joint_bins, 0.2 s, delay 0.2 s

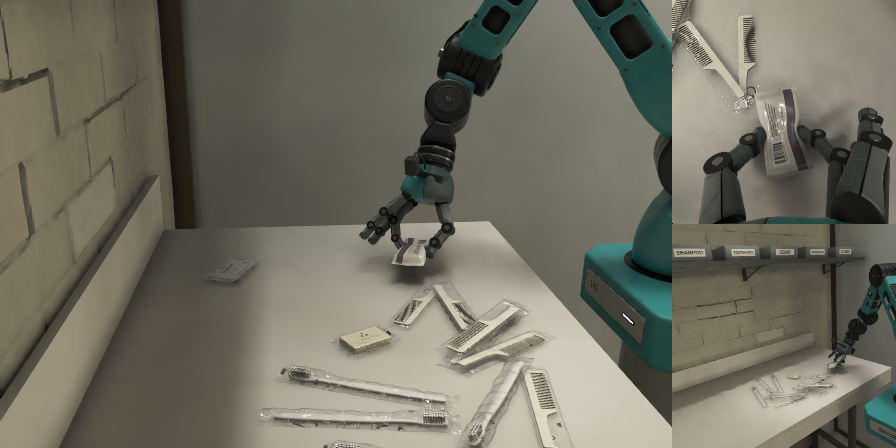R joints 24 30 128 -31 15 16, 435 -19 42, 28 43 -86, 86 -52 2, 28, tips 0 -24 121, 19 76 116, 0 18 122, -19 76 116. Camera 628 964 416, -7 -94 -32, -100 8 0

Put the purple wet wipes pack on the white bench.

126 125 126 127 131 132 31 128 128 128 128 128 128 128 128 128 128 128 128
